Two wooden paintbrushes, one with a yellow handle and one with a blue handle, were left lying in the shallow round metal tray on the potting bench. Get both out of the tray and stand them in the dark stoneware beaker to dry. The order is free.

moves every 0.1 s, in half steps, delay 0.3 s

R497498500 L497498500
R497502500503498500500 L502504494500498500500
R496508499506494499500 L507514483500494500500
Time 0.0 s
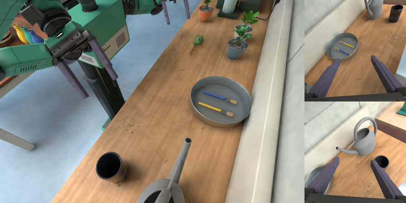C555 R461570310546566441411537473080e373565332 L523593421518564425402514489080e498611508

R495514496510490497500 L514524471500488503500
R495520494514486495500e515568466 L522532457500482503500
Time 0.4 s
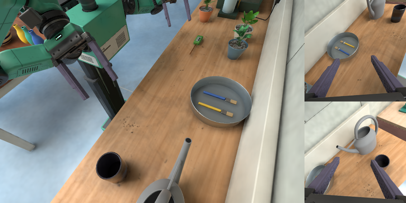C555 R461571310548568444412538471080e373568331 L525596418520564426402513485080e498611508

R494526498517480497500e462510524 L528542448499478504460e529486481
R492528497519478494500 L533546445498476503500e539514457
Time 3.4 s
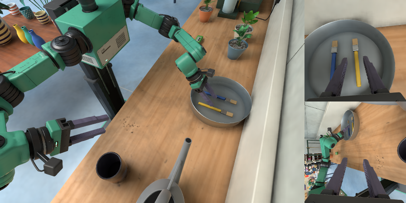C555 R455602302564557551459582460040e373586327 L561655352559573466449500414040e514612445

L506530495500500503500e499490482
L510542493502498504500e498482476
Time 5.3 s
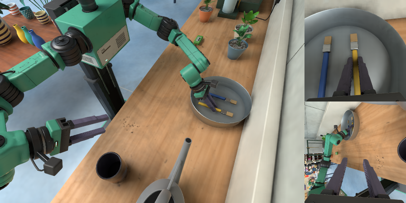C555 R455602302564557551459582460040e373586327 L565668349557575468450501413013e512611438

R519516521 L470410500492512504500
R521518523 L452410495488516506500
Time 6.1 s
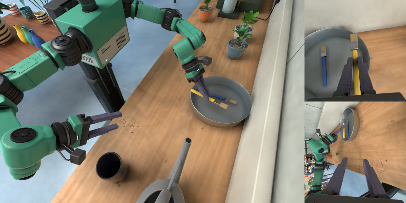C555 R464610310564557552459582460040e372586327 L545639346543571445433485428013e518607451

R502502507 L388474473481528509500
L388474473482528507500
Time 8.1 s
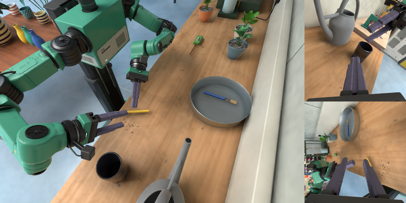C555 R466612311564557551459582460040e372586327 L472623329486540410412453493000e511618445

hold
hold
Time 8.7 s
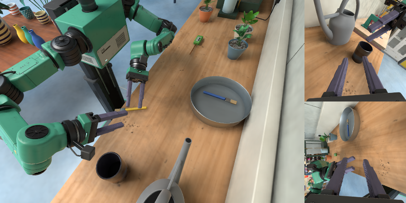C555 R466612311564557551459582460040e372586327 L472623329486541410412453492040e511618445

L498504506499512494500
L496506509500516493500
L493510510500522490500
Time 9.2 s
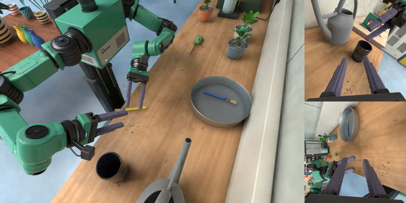C555 R466612311564557551459582460040e372586327 L472623329483541410411455496040e512618446

L492512514499534487500
L492514514501534486500
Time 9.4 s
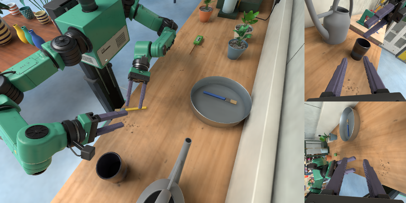C555 R466612311564557551459582460040e372586327 L471625330477542412409458504040e513617447

L492514514501532486500
L492514514499532487500
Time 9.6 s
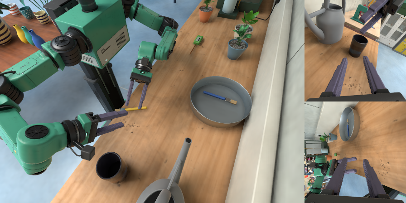C555 R466612311564557551459582460040e372586327 L470626331469543415408463515040e513616448

L494514515498534486500
L493514517499534484500
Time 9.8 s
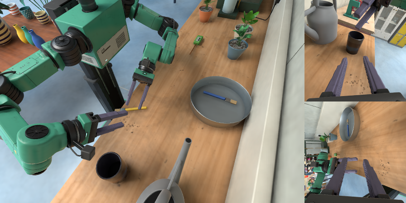C555 R466612311564557551459582460040e372586327 L470628332461545420409468526040e513616448

L493516517501532486500
L494514515501532486500
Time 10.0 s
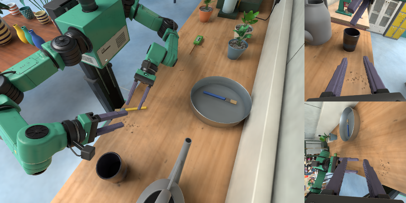C555 R466612311564557551459582460040e372586327 L469629334454547425411472537040e512617447

L494514518501532486500
L494516518501532486500
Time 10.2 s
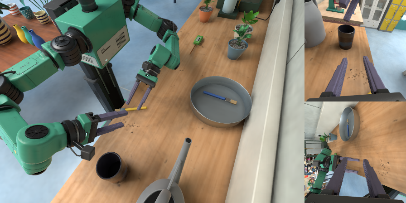C555 R466612311564557551459582460040e372586327 L468631335447550432416478549040e512618446

L494518518498532486500
L496520519499532484500
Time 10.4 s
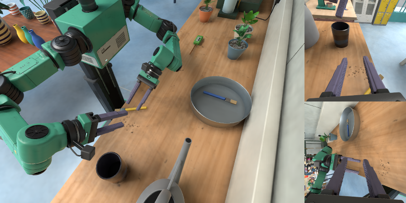C555 R466612311564557551459582460040e372586327 L468633337442553439421482559040e511617443

L496520522501532486500
L496520522501532486500
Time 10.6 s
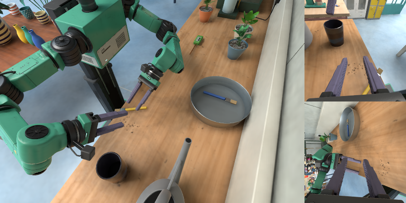C555 R466612311564557551459582460040e372586327 L467635338437556446428486568040e510617441

L496520522501532486500
L496522522501532486500
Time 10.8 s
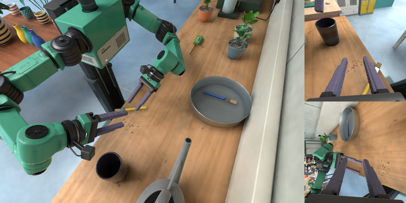C555 R466612311564557551459582460040e372586327 L467637340434560454437490577040e510616439

L497524525501532486500
L497526528502532484500
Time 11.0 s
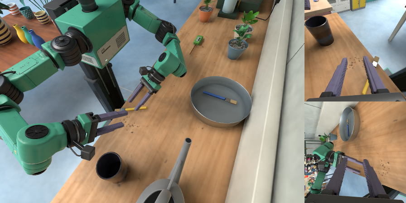C555 R466612311564557551459582460040e372586327 L467640342432563462447493584040e509615436

L499530529502532484500
L498532530501532486500
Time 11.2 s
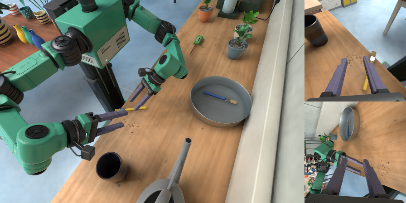C555 R466612311564557551459582460040e372586327 L466642344432567471457496590040e508613434

L496532532499530487500
L498532530500524490500
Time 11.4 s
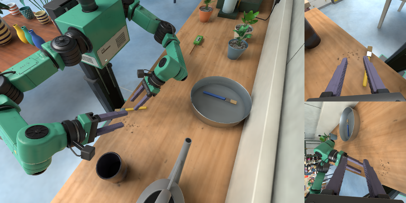C555 R466612311564557551459582460040e372586327 L466645347432571479469498595040e508612431

L497528528500516493500
L497524525500512493500
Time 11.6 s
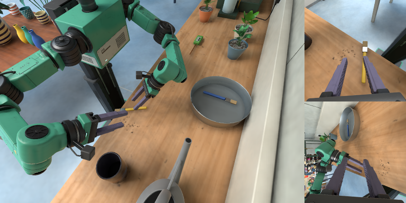C555 R466612311564557551459582460040e372586327 L466649350434574488481499598040e507611430

L498512516
hold
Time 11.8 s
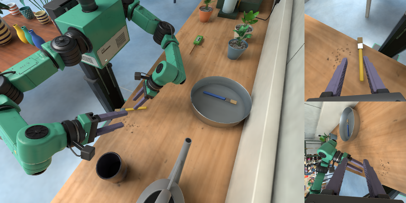C555 R466612311564557551459582460040e372586327 L466653353436577494490500600040e506611429

hold
hold
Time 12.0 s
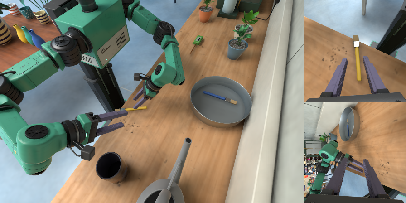C555 R466612311564557551459582460040e372586327 L466656356438579497495500600040e507612430

L490514503
L480530503
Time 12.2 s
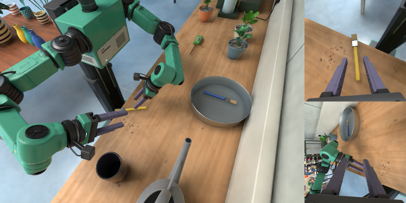C555 R466612311564557551459582460040e372586327 L466656356439579497496500600040e507612430

L472540502500498500500
L469546502
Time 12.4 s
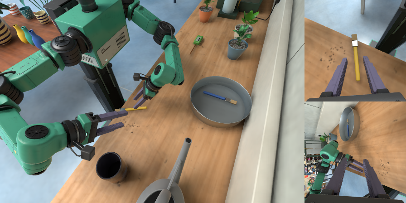C555 R466612311564557551459582460040e372586327 L466657356439579497495500600040e507612430

L473540503
L482526501
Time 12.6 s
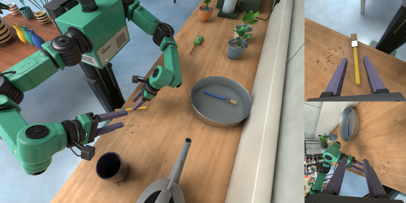C555 R466612311564557551459582460040e372586327 L463661356439579497495500600040e506614430

L492514501
hold
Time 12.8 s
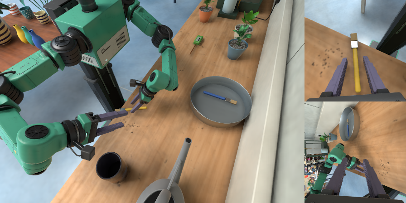C555 R466612311564557551459582460040e372586327 L460666356439579497495499600040e504616430

hold
L500498503500500500460
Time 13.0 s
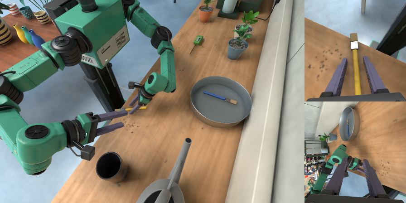C555 R466612311564557551459582460040e372586327 L458669356439579497495500600040e503618430

hold
hold
hold
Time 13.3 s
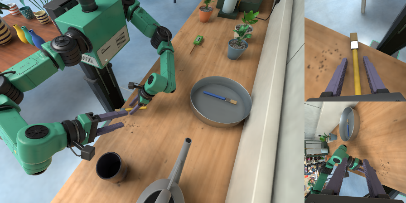C555 R466612311564557551459582460040e372586327 L458669356439579497495500600040e503618430

hold
hold
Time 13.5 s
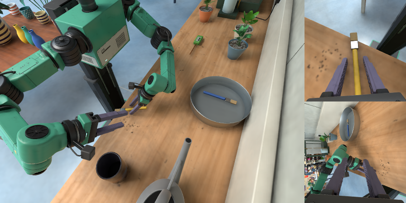C555 R466612311564557551459582460040e372586327 L458669356439579497495500600025e503618430

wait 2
L505482504500494503500
R500500503 L513466502499488504500
L523446502499482509500
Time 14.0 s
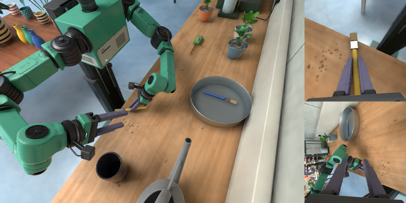C555 R466612311564557551459582460040e372586327 L458669356439579497495500600013e503618430

L532430501501474513500
L531430498502470514500
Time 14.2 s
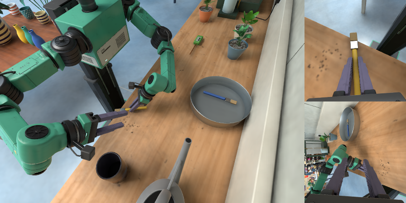C555 R466612311564557551459582460040e372586327 L459668356438578496493499600013e504618430

L525434493501468516500
L517444487499466514500
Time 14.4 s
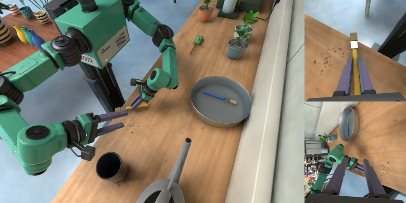C555 R467612311564557551459582460040e372586327 L461662356436577491486500599013e506617433

L512454484499466514500
L510460483501466516500
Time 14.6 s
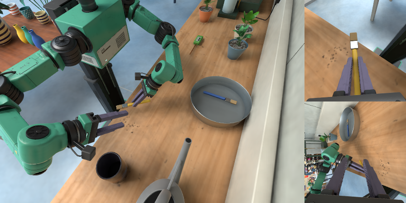C555 R467612311564557551459582460040e372586327 L465654355434573484474498597013e509616437

L507464483501466516500
L504468481499466514500
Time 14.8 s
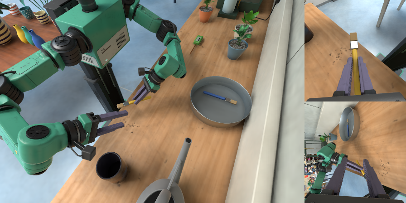C555 R467612311564557551459582460040e372586327 L467648354433570476462496592013e511615440

L505470479499466514500
L505472479499466514500
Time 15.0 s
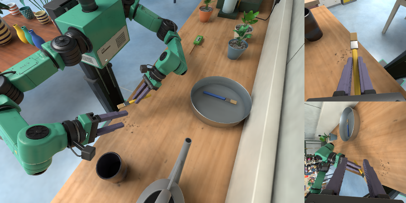C555 R467612311564557551459582460040e372586327 L468644351433566467450493587013e512616443

L503474480499466514500
L503476480499466514500
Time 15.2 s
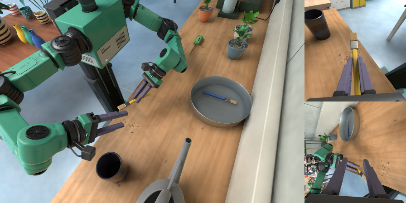C555 R467612311564557551459582460040e372586327 L469640349434563458440489579013e512616445

L503476480499466514500
L501478478501466516500
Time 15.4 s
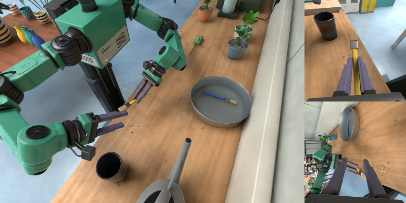C555 R467612311564557551459582460040e372586327 L470637346437559450431485571013e512617447

L501480478501466516500
L503480480499466514500
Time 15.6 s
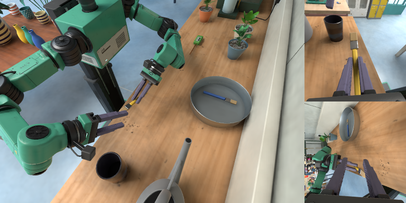C555 R467612311564557551459582460040e372586327 L470634343442555440421480558013e513617449

L503480480501466513500
L503480480501466513500
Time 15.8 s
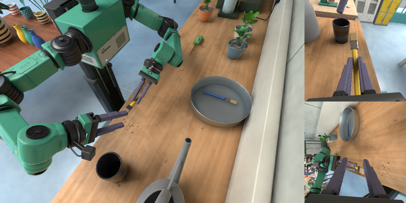C555 R467612311564557551459582460040e372586327 L470632341446553435417476550013e513617449

L503480480499466514500
L504480481501464516500
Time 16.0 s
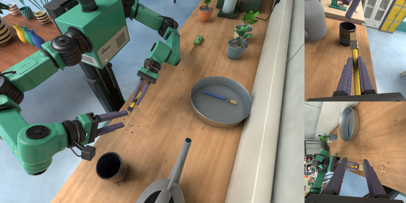C555 R467612311564557551459582460040e372586327 L470630338452550428412471539013e514617450

L503480482501466516500
L502482484501470513500
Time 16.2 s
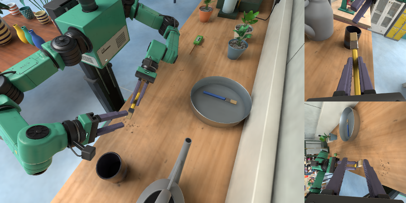C555 R467612311564557551459582460040e372586327 L471628335459548422410467527013e514615450

L502484487502474511500
L503488492501480508500
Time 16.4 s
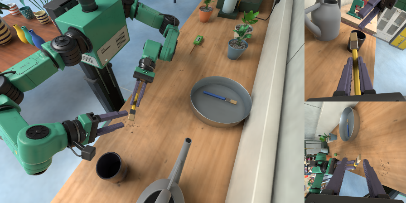C555 R467612311564557551459582460040e372586327 L471626333467546418409461514013e515613449

L502492497501486506500
L501494498500492503500
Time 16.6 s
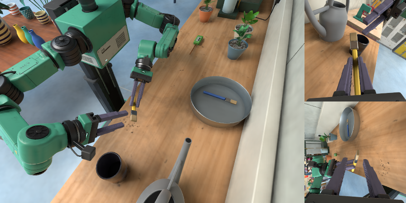C555 R467612311564557551459582460040e372586327 L471625331475545414410456504013e515612447

hold
hold
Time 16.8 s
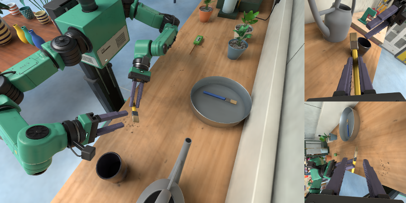C555 R467612311564557551459582460040e372586327 L472623329480545413412453496013e515611445

hold
hold
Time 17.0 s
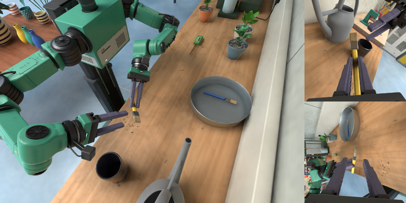C555 R467612311564557551459582460040e372586327 L472623329482545412412452493013e514611444

hold
L498500506
hold
L498498503
hold
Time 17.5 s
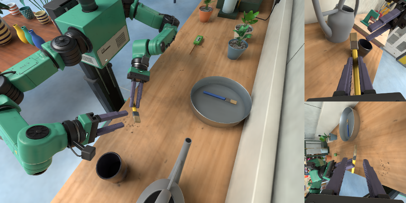C555 R467612311564557551459582460040e372586327 L472623329483545412412452493013e514611444

hold
R509506511
R521516523
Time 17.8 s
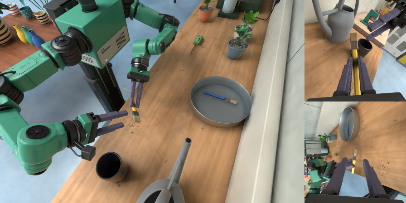C555 R467612311564557551459582460040e372586327 L472623329482545412412452493013e514611445

R531526532502500501500
R536532536
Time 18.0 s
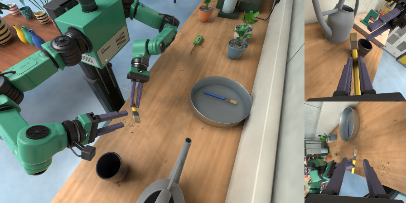C555 R467612311564557551459582460040e372586327 L472623329483545412412452493013e514611444

R530526530
R521518523
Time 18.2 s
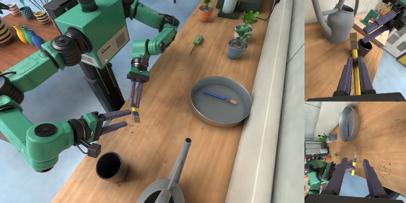C555 R470615314564557552459582460040e373586326 L472623329483545412412452493013e514611444

R509508514
hold
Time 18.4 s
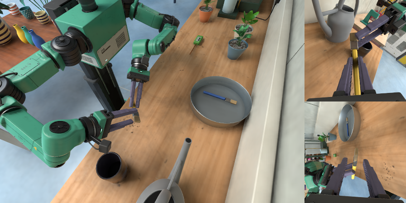C555 R474619318563557552459582460040e374586326 L472623329483545412412452493013e514611444

hold
R499498502500500500460
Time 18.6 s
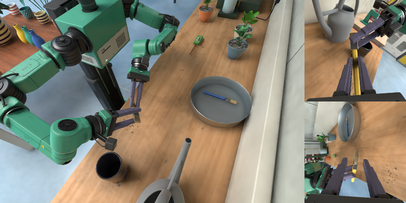C555 R476620319563557552459582460040e375587325 L472623329483545412412452493013e514611444

hold
hold
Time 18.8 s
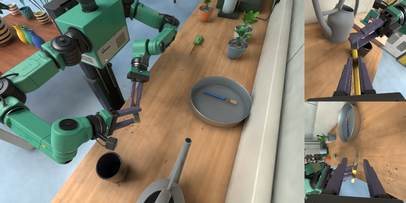C555 R476620320564557552459582460040e375587325 L472623329483545412412452493013e514611444

hold
hold
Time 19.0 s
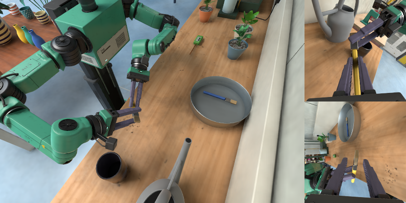C555 R476620319563557552459582461035e375587325 L472623329483545412412452493013e514611444

hold
hold
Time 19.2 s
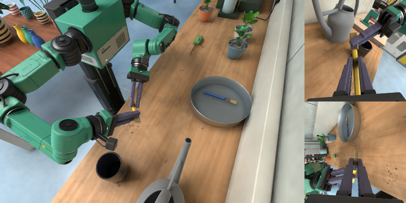C555 R476621319563557552458582461009e375587325 L472623329482545412412452493013e514611444

hold
L499498504500500500527
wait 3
R498498496497498498500 L501492508
